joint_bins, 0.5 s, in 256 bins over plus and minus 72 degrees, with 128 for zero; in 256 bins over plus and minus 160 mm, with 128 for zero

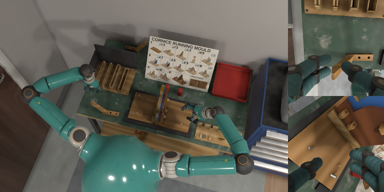R joints 71 107 -57 121 136 -48 -35, 422 -250 134, 14 64 -75, 57 57 59, 44, tips 0 -31 146, 12 30 147, -12 30 146. L joints 122 98 -87 125 -72 86 -37, 396 303 177, 0 0 -100, 2 -100 0, 16, tips 0 17 146, 12 -16 147, -12 -16 147. Torso joints 412. Base. Camera -263 -248 1718, 41 15 -90, 28 -96 -3

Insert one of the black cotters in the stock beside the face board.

127 129 127 117 124 110 180 88 128 128 128 128 128 128 128 128 128 128 128 128 128 128 128 128 30 128 128 128 128 128 128 128 128 128 128 128 128 128
